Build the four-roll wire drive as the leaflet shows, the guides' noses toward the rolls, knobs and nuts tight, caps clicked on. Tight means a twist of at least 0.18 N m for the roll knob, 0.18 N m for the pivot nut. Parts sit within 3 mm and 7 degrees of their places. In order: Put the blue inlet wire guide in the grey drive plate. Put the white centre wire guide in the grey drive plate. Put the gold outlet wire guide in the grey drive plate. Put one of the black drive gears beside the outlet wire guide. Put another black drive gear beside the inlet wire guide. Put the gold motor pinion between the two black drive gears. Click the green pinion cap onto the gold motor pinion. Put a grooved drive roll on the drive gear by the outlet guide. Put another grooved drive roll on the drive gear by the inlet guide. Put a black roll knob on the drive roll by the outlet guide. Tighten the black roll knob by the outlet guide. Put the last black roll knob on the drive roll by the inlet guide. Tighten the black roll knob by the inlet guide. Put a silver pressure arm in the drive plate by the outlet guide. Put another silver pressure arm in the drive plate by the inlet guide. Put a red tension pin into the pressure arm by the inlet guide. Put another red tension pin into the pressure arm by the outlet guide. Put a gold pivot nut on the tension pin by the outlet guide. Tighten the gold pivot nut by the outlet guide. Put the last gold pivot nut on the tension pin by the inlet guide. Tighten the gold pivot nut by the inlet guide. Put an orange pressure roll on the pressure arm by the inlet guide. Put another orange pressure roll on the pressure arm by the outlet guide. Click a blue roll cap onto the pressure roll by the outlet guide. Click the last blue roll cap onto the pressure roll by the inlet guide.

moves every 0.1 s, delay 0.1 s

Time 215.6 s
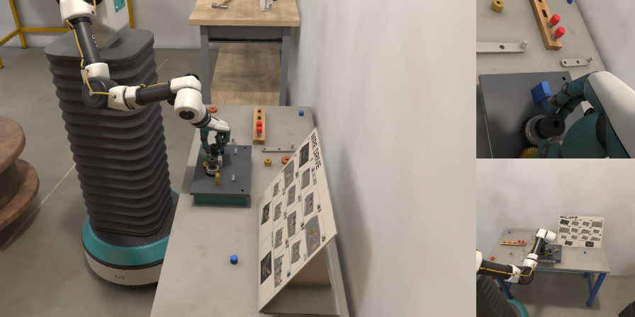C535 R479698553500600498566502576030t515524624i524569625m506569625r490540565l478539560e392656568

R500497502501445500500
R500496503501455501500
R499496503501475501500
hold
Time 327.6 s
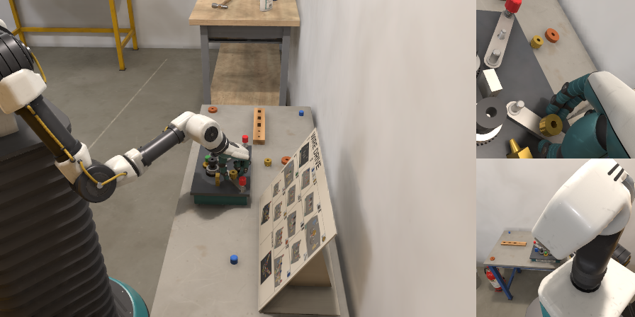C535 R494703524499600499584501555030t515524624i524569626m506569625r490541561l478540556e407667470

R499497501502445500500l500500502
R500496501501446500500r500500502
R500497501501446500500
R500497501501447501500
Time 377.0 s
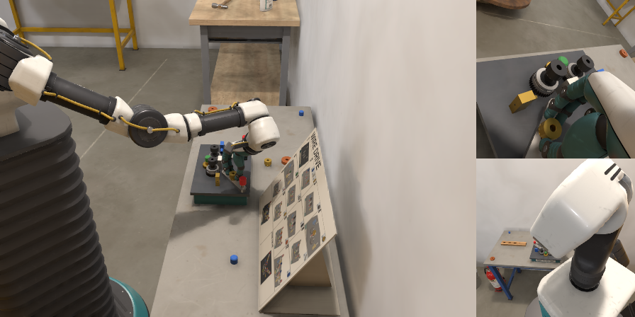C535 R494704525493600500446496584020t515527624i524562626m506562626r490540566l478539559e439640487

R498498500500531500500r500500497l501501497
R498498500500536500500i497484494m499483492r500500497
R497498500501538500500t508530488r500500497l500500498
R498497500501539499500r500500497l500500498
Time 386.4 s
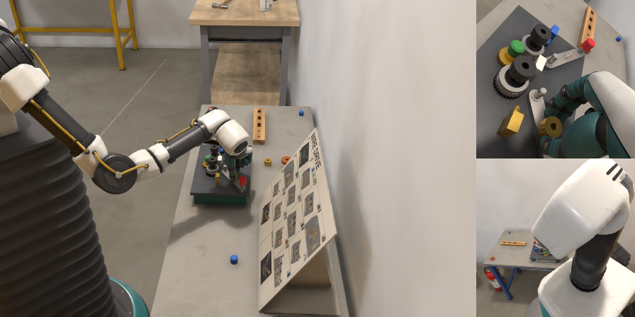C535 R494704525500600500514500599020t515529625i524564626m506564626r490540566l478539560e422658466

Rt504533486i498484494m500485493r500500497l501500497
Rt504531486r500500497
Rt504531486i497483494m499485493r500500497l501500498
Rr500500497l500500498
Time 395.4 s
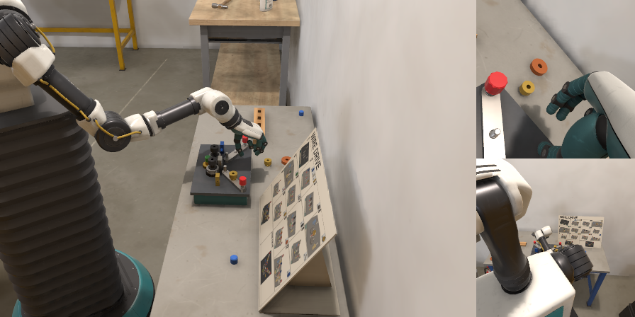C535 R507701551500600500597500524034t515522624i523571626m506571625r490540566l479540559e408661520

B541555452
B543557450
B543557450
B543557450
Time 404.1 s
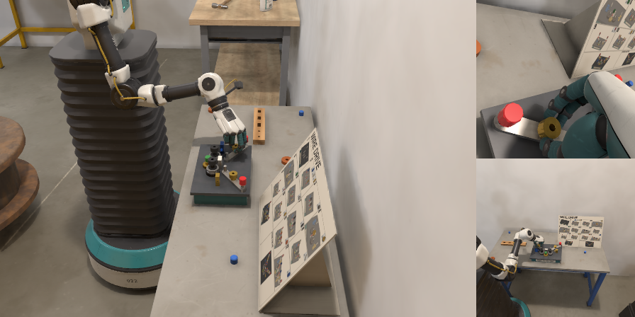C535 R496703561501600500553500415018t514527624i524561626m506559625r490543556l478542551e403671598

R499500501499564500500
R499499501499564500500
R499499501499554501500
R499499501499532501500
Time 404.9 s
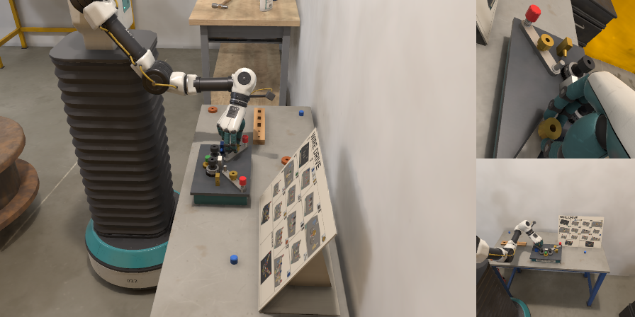C535 R496703562500600499454499411018t513527624i524561625m506559625r490543556l478542551e429660605

Rt505515497i498491498m500496499
R500499500500499500500t502506499i499496499m500499500
R501498500500497500500t499500500i500501500m500501500
R501498501500494500500t500498500i500503500m500503500
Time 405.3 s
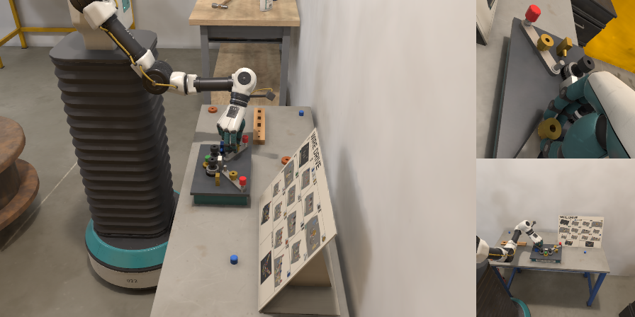C535 R496703561500600499454499411019t513526624i524561626m506560625r490543556l478542551e430659605

R501498502499490500500t500496500i500505500m500505500
R501498502500474500500t501496500i500507500m500508500r500499504l500499503
R500498502500454500500t502498500m500507500
R498498501500441499500t502502500m500504500r500497504l501498506
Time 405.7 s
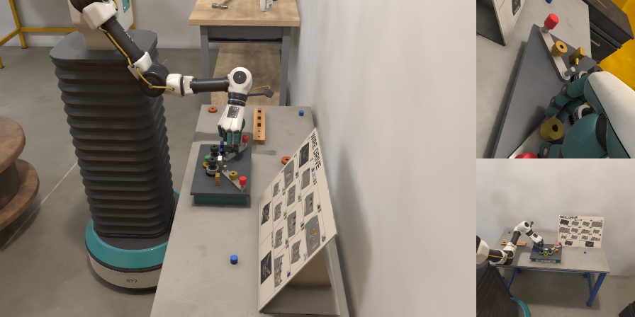C535 R497703562500600500478500402030t513522625i524568626m506567625r490542558l478541553e426662606

R497498500500438499500r500499505
R498497500500438499500r500499505l500500503
R500498500500438499500r500500504l500500502
R501498501500439499500
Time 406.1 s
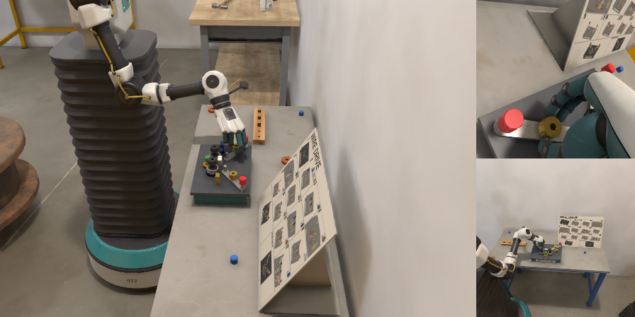C535 R496703562500600500550500413030t515524625i524569626m506569625r490540563l479540558e406670601

R500498501500441499500i500499500
R500497501501443499500r500500501l500500501
R500498501501445500500
R500498501501446500500
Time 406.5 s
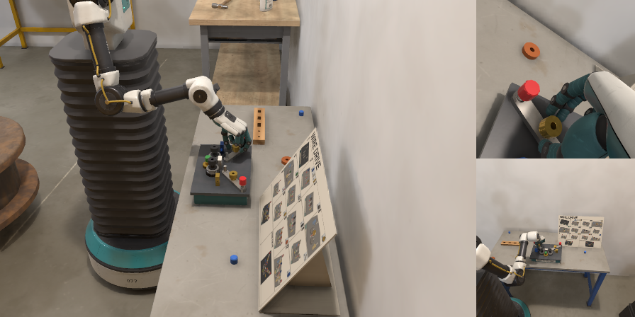C535 R496703562500600500599500487029t515525625i524569626m506569625r490540566l478539559e395668582

R500498501501448500500
R500497501502450500500
R500496501502466499500
R500496501501485499500
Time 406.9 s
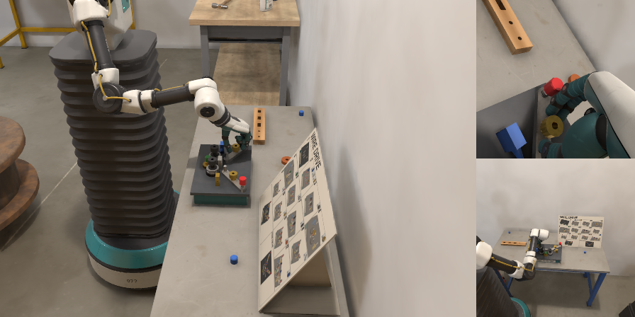C535 R496703562500600500584500554029t515525625i524568626m506569625r490540566l478539560e399660567

hold
hold
hold
R500499501501502500500t500506500i500494500m500495500
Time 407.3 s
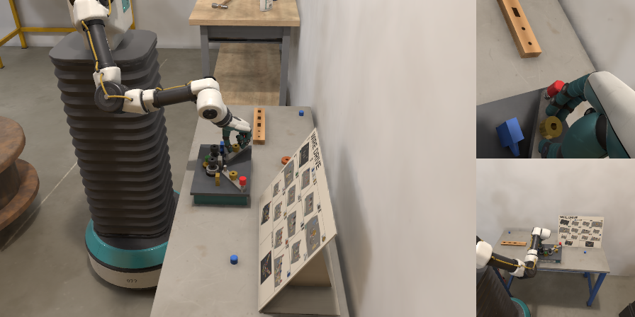C535 R496703562500600501580500560029t515525625i524568626m506569625r490540566l478539560e401659565

R500499501500504500500
R500499501500507501500m500495500
R499499501500512501500t501504499i499497499m500499499r500500499
R499499501500526500500t501510497i499494498m500497498r500500497l501500498
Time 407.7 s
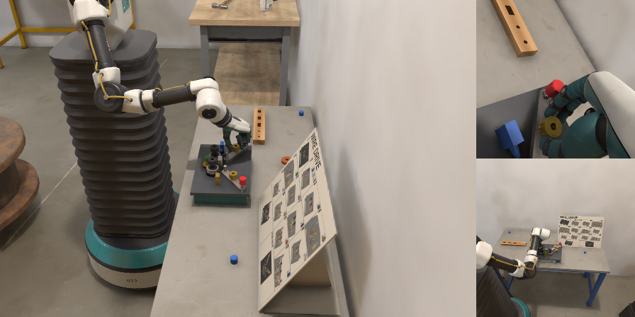C535 R496703562500600501584500554021t514528625i524564626m506564626r490540566l478539560e401659566

R499499501499541500500t502511497
R500499501499550500500m500497499r500500497l501500497
R500498501499553500500t502511497i499493498m500496499r500500497
R500498501499555500500r500500497l501500498
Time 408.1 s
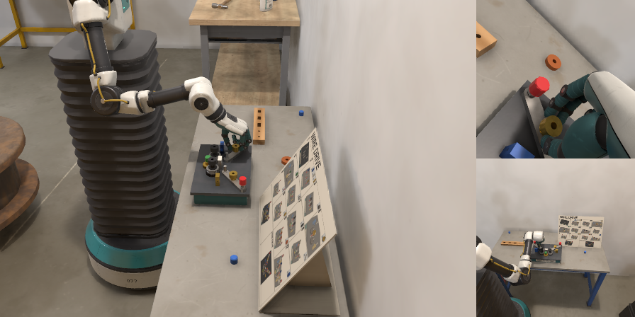C535 R496703562500600501600500500019t514530624i524564626m506564624r490540563l479539557e395665573

R500499501499557501500t502512497i498492498m500496499r500500497l500500498
R501499501499559501500t502511497l500500498
R501499501499561501500m500497499r500501497l500500498
R501499501499562501500t502510497i499494498m500498499l500501498
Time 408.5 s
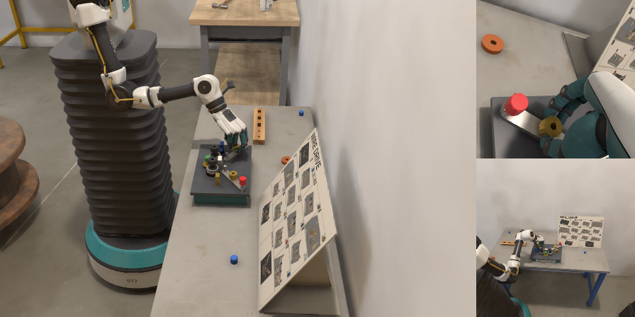C535 R496703562500600502570501429018t514530624i524563626m506563625r490540559l479540554e400671594

R500498500499563501500t502510498r500501498l500501498
R500498500499563502500t503509498m500499500r500501498
R501498501499563502500t503510498l500501499
R500498501499556502500r500501499l500501499
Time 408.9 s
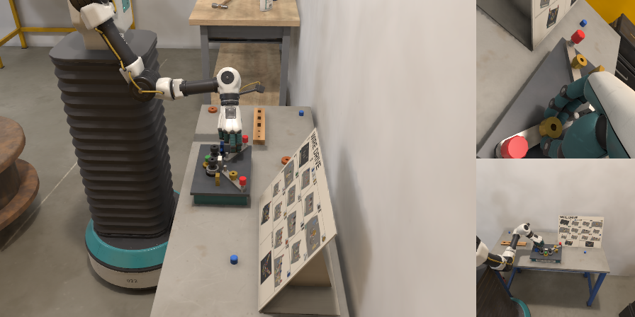C535 R496703562501600501492501400019t514529624i524563625m506563625r490541557l478541552e417666605

R500497500499534501500i499496499r499502499
hold
R499497500500502501500t505509498
R499498500
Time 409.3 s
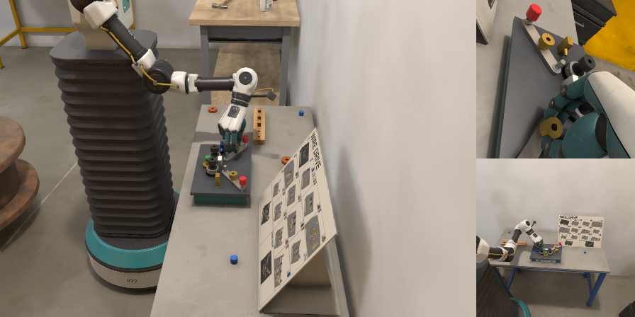C535 R496703562500600500453500412019t513529624i524563625m506563625r490543556l478542551e430659605

Rr500500501
Rt503508498i499496499m500499500
R500498500500499500500t501503500i500498500
R500498500500497500500t500499500i500501500m500501500r500500499
R499498501501494500500t500498500i500503500m500503500
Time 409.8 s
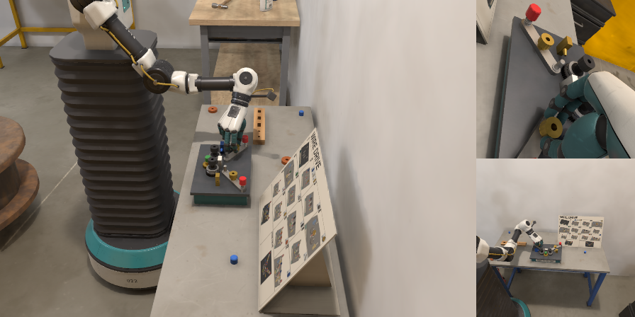C535 R496703562500600500453500412020t514528625i524563626m506563625r490543557l478542551e431659605

R499498501501490500500t500496500i500505500m500505500
R499499501500475500500m500503500
R499499501500456500500i500503500m500502500r500500501l500499501
R498499502500443500500t501500500r500497503
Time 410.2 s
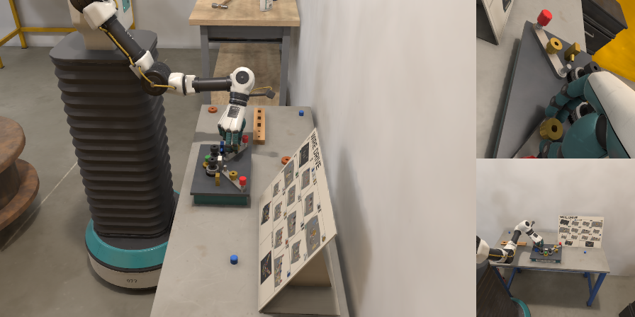C535 R497703561500600500469500405028t514524625i524567626m506568625r490543556l478542551e426662606

R498498501500438499500r500498506l501498505
R499498501500437499500r500499504l501499504
R499498500500437499500r500500503
R500498501500439499500r500500502l500500502
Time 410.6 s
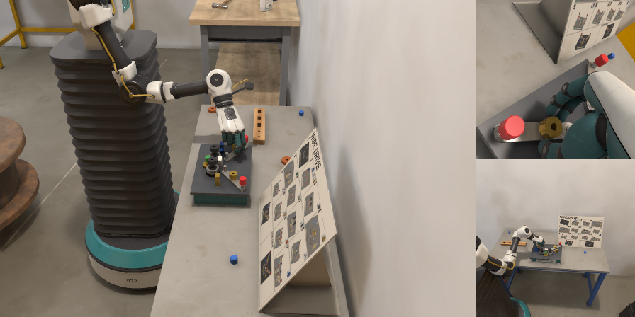C535 R496703562500600501538501408029t514524625i524569626m506568625r490540560l478540554e407670601

R500498501500441499500r500500502
R500498501501442499500r500500502l500500502
R500498501501444499500r500500502
R500498501501445499500r500500502l501500502
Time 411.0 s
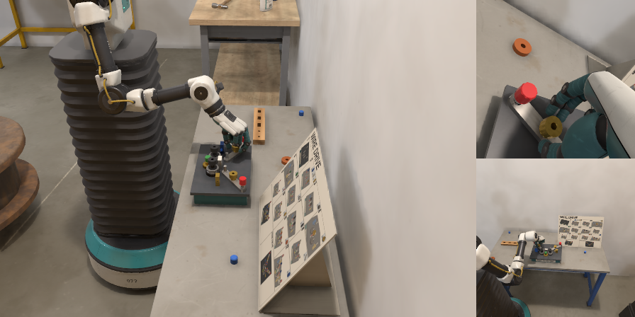C535 R496703562499600499597500476029t515524625i524569626m506568625r490540563l478539557e396669583

R500498501501446500500r500500502
R500497501502448500500
R500496501502464500500
R500497501502483499500
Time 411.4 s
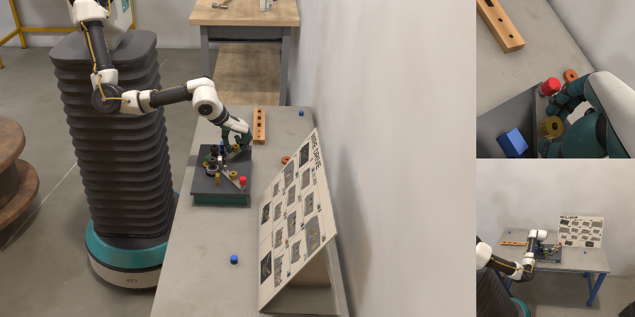C535 R496703562500600499588501548029t515524625i524569626m506568625r490540566l479539559e399660567

R499498501501496500500
hold
hold
R500499501500502500500t500506500i500494500m500495500
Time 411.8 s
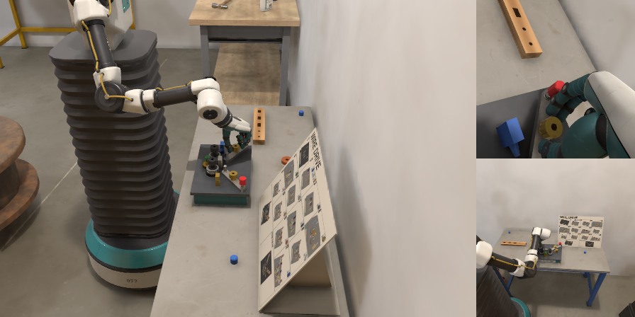C535 R496703562500600501580499560029t515524625i524569626m506568625r490540566l479539559e402659565

R500499501500504500500
R500499501500507500500t500503500i500498500m500498500
R499498501500512500500t501506498i499498499m500499499
R499499501500526500500t501512496i499495498m500496498r500500497l500500498
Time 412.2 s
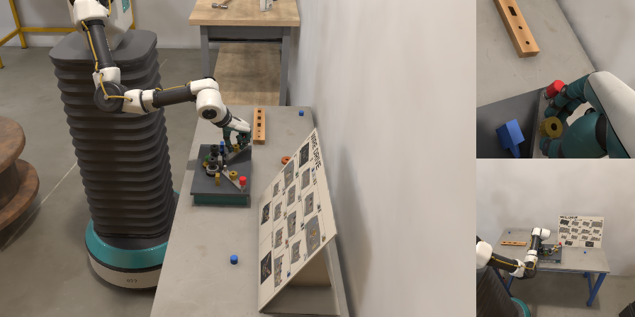C535 R496703562500600501582499557022t514528625i524564626m506564625r490540566l479539559e401659566

R499499501499541500500t502514496i499494498m500495498
R500499502499550500500t502514496i499492498m500494498r500500497l501500497
R500498502499553500500t503516495i499491497m500493497r500500497
R500498502500555500500l501501498
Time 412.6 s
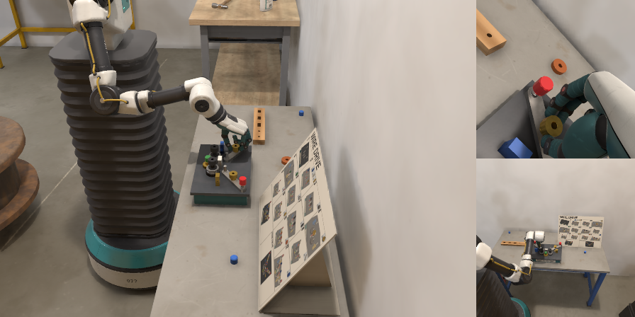C535 R496703562500600501599500511019t514530624i524564625m506564625r490540563l479539557e395665574

R500498501499557500500t503516495r500500497l500500498
R501498501499558500500l500500498
R501498501499560501500i498492498m500494498r500501497l500500498
R501498501499561501500
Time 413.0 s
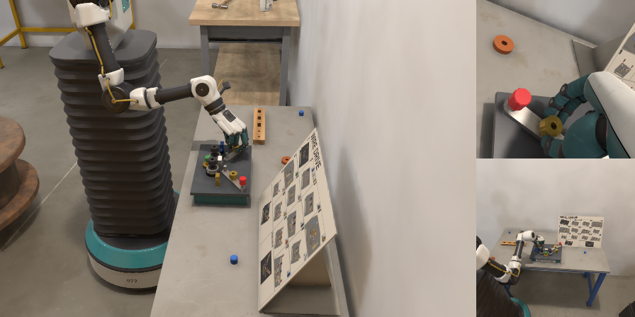C535 R496703562501600501578500438018t514530624i525564625m506563624r490540560l479540554e399671594

R501498501498563501500t504516495r500501498l500501498
R501498501498563501500
R501498500499563501500
R500498500499558501500t505515496r500501499l500501499
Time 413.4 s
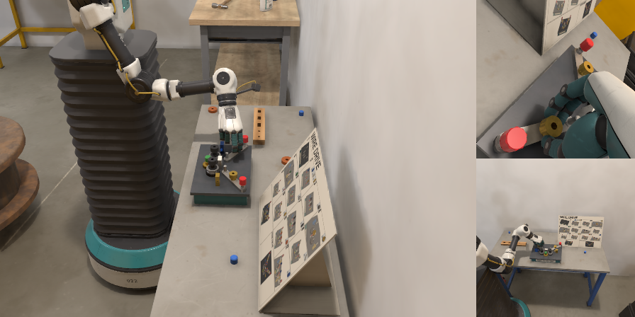C535 R496703562501600500516500401018t513530624i524564625m506563624r490541558l479541552e417667606

R500497500499537501500i498493498m500495498
hold
R499497500500503500500t505514496r499501499
Ri499494498
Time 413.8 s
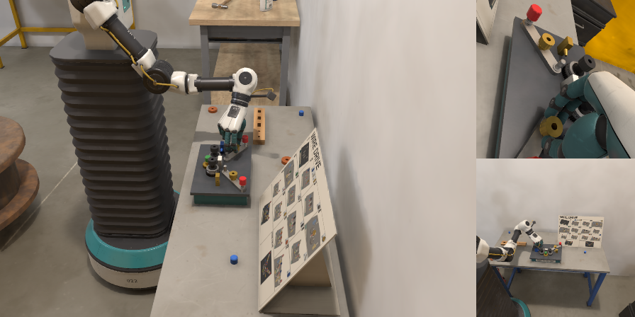C535 R496703562500600499453499412018t513530624i524563625m506563624r490542556l478542551e430659606

Rt505513497m500496499
R500498500500499501500t502506498i500497499m500498499
R500498500500497501500t499500500i499500500m500501500r501500500
R500498500500494500500t499498500i500502500m500503500
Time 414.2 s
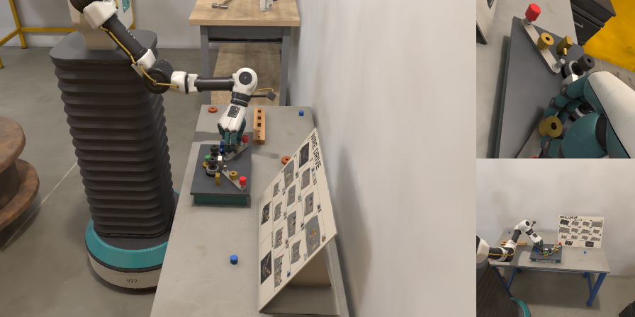C535 R496703562500600499453499412019t514529624i524564625m506563624r490543556l478542551e430659606

R499498501500491500500t500497500i500504500m500504500
R499498501500478500500
R499498501501458500500i500502500m500501500
R498499501501443500500t501499500r500498504l500499503
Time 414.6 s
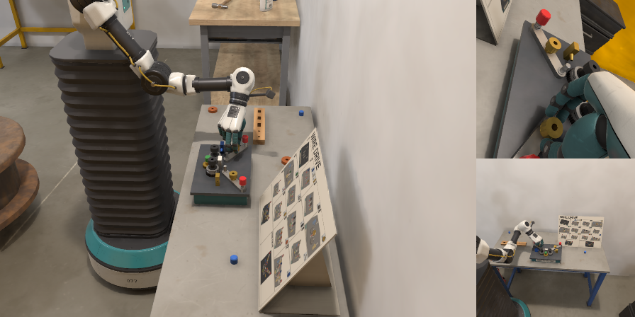C535 R497703562500600499467499406026t513526624i524567625m506567624r491543556l478542551e427661606

R498498501500438499500t501499500i500501500m500501500r499499504
R498498501500437499500r500497504l501498506
R499498500500437499500m500501501r500499505
R500498500500439499500l500500503
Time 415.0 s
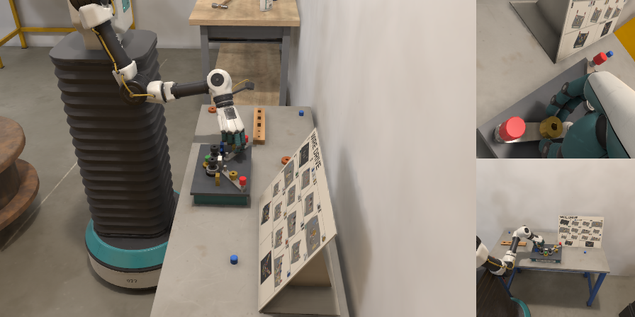C535 R496703562500600500546500411028t514525624i524568625m506568624r490541560l478540555e408670602

R500498501500440499500r500501503l500500502
R500498502501443499500r500500502l500500502
R500498502501444499500r500500502
R500498501501445499500
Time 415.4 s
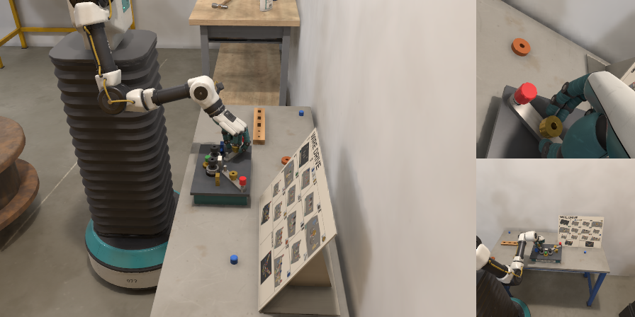C535 R496703562500600500597500474028t514525624i524569625m506569625r490540565l479540559e396669584

R500498501501447500500
R500497500501448500500
R500497501502462499500
R500497501502481499500
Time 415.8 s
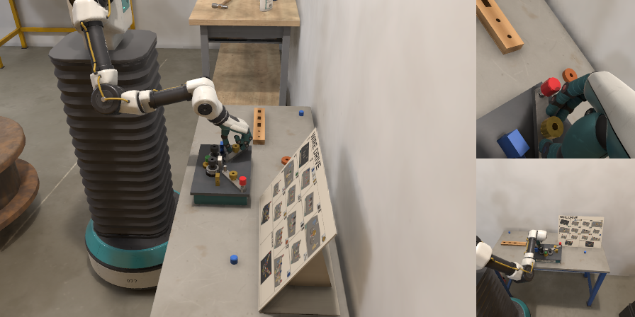C535 R496703562500600499589500546028t514525624i524569625m506568625r490540566l479540559e399661568

hold
hold
hold
R500498500500502500500t501504500i500496500m500495500
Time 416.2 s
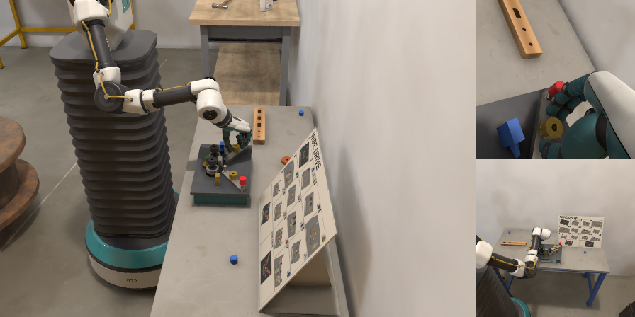C535 R496703562501600501580499560028t514525624i524569625m506568625r490540566l479540559e401659565

R500499500500505500500
R500499501500507500500t500504500i500496500m500496500
R499499502500511500500t500502500i500499500m500498499
R499499502500526501500t501508498i499498499m500496498r500500498l500500499
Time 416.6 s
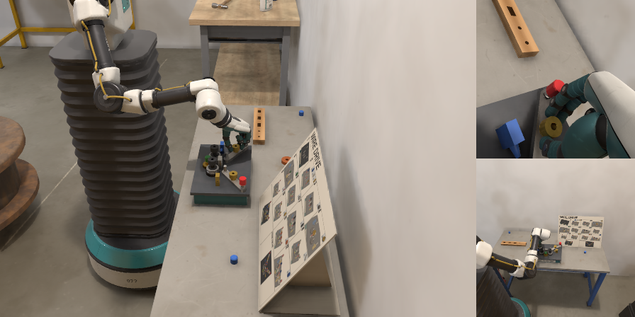C535 R496703562501600501582499557022t515528624i524565625m506565626r490540566l479540559e400659566

R499499502499541501500t502513496i499495498m500494497r500500497l501500497
R499499502499550500500t502514496i499494498
R500498502499554499500t502514496i499494499m500493498r500500497l501500497
R500498502499556500500t503516495i499492498m500491497r500500497
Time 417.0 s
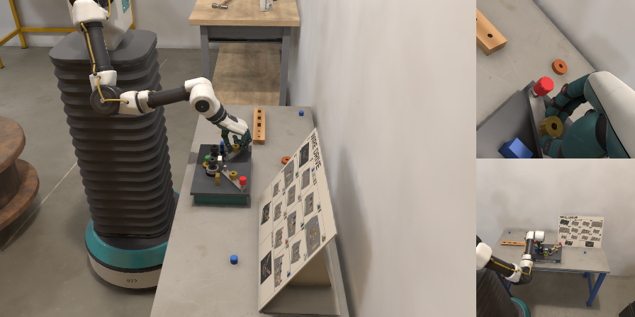C535 R496703562500600501599500511019t514530624i524564625m506564625r491540563l479540557e395665574

R500498501499557500500l500500498
R500498501499558500500t503518494i499491497m499490496r499500497l500500498
R500498501499559500500t502517495l500500498
R500498501499561501500r500501497l500501498
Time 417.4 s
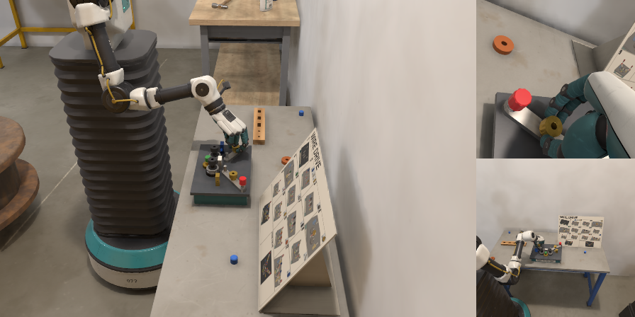C535 R496703562501600501584500446018t515530624i524564625m507563625r491540560l479540555e399671594

R500498501499563501500
R501498501498564501500i498493498m500492497l500501498
R501498501499564501500t502516495r499501499
R500498501499558501500m500493497l500501499
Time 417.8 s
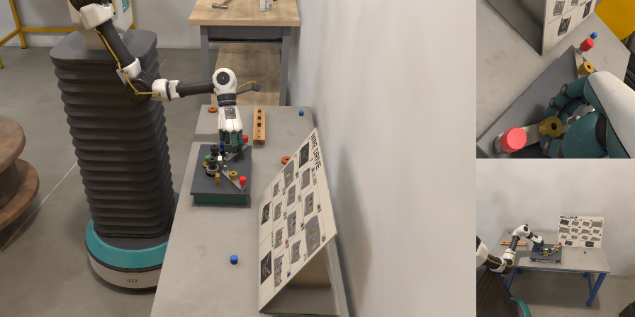C535 R496703562501600500505500400018t514530624i524563625m506562625r490541557l479541552e417667606

R499497501499536501500r500501499
Rt503515496m500493498r500502499
R499497500500503501500
hold
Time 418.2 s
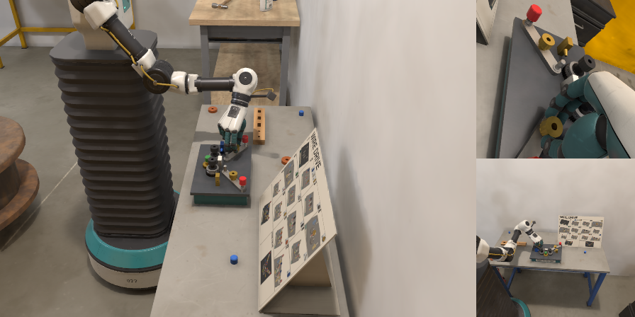C535 R496703562500600499454499411018t514530624i523564625m506563625r490542556l478542551e430659606

Rt503510497i500496499m500495498
R499498501t502509498
R499498501500499500500t501505499i500498500m500498499
R499498501500497500500t499500500i499500500m500501500
R500498501500494500500t500498500i499502500m500502500
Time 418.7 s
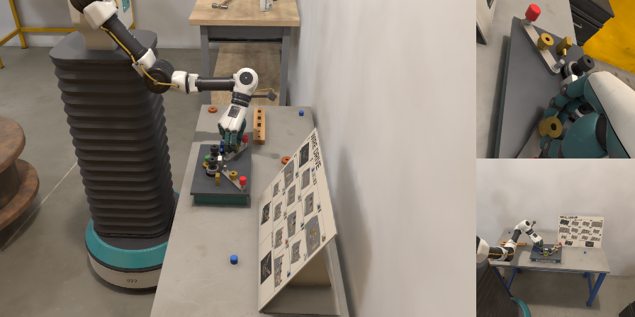C535 R496703562499600499453498412019t515529624i524564625m506563625r490543556l478542551e431659606

R499498501500492500500t500497500i500504500m500504500
R499499501500478500500i500503500
R499499501500458499500i500501500
R498499502500443500500m500502500r500498504l500499503
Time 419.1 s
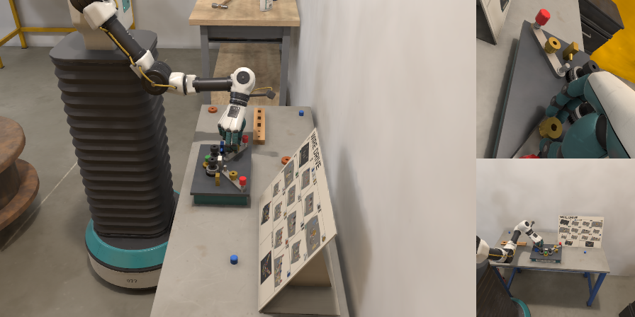C535 R497703562499600499467499406026t514526624i523567625m506567625r490543556l478542551e427661606

R498498501500438500500i500501500r500499503
R499498501500437499500r500498507l501498506
R499498500500437499500t501499500r500499505l500499503
R499498501500438499500r500500504l500500503
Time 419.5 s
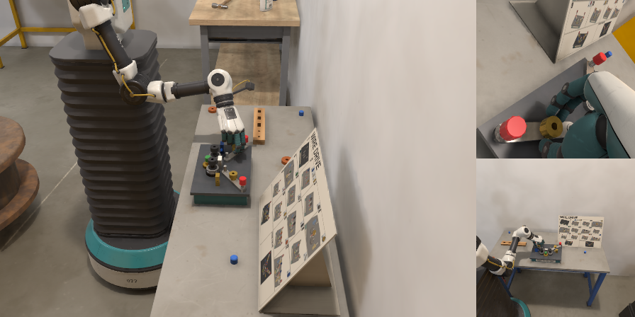C535 R496703562500600499546500411028t514525624i523568625m506569625r490541560l478540555e408670602

R500498501500441499500r500500502l500500502
R500498501501443499500r500500502
R500498501501444499500
R500498501501445499500l501500501
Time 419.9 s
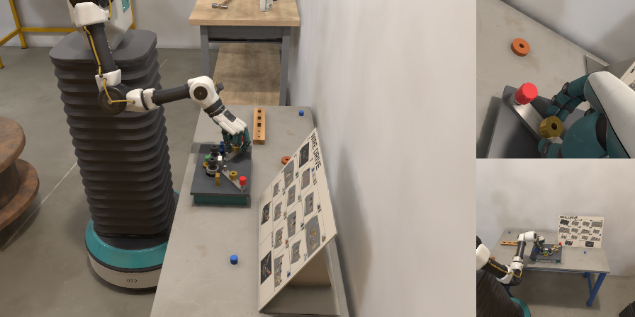C535 R496703562500600499596499474029t515525624i523568625m506569625r490541565l478540558e395669584

R500498501501446500500
R500497501501447500500r500499501
R501497501502462500500l500499501
R501496501502481499500
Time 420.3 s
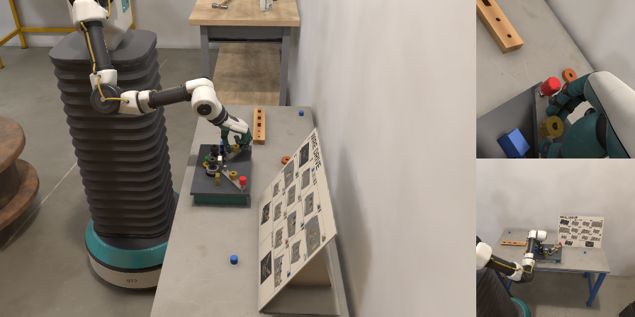C535 R496704562501600499589500546029t515525624i523568625m506569625r490540566l479540559e398661568

hold
hold
hold
R499499501500502501500t500505500i500496500m500495500
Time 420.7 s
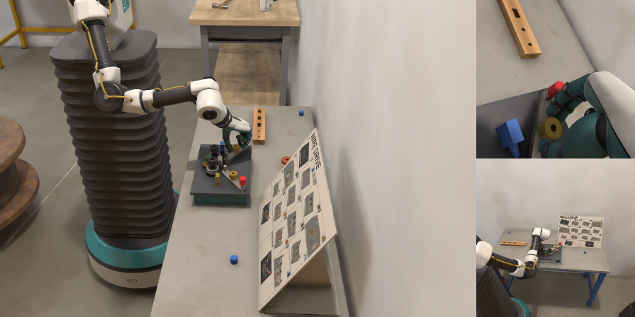C535 R496703562502600501580498560029t515525624i523568625m506569625r490540566l479539560e401659565

R499499501500504501500
R500499501500507500500i500496500m500495500
R500499501500512500500t500503499i501500500m500499499
R499499502500526500500t501510497i500497499m500496498r500501498l500501498
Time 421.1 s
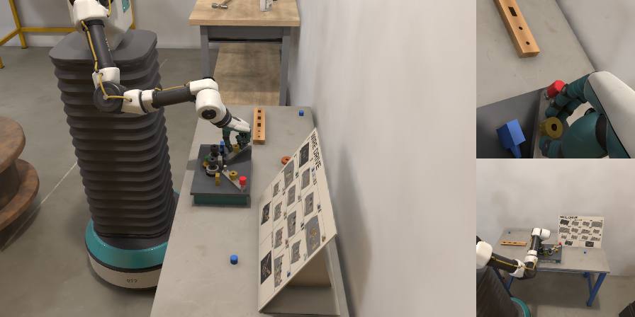C535 R496703562501600501583499556022t515528624i523565625m506565626r490540566l479539560e400659566

R499499502499541500500t502518495i499494498m500493497r500500497l501500497
R499499502499550500500t503518495i499492498m500492497r500500497l501501497
R500498502499554500500t503518495i499491498m500491497r500500497l501501497
R501498502499555500500r500500497
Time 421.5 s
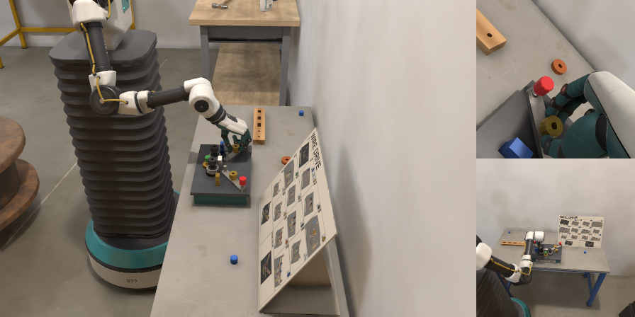C535 R496703562501600500599499511018t514531624i524564625m506564625r490540564l479539557e394665574

R501499502499556500500t503516495r500500497l500500498
R501499502499557500500t503515496i498492498m500492497r500500497l500500498
R501499502499560501500t503513496i498494498m500493497l500500498
R501499502499562501500t502512497m500494498r500501497l500501498
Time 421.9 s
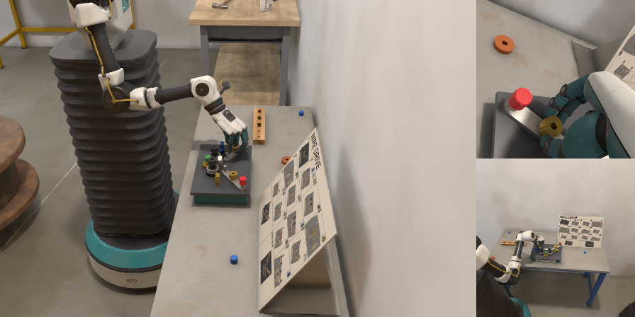C535 R496703562501600500585499447018t515530624i524564625m506563625r490540560l479540555e399671594

R501499501498563501500t502511497i499495498m500495498l500501498
R501498501498564501500
R501498501499564501500t502511497r499501499l500501499
R500498501499557501500t502512497
